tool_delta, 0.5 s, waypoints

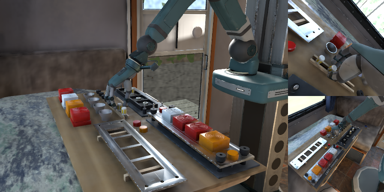R -88 318 913, 0 100 0, -92 0 -40, 22, tips 15 28 125, 24 66 125, 7 66 126. Base. Camera 681, 0 30 95, 100 0 0

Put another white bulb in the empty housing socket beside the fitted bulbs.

R500500500500500500478t499505500i500491500m500492500 B500500500
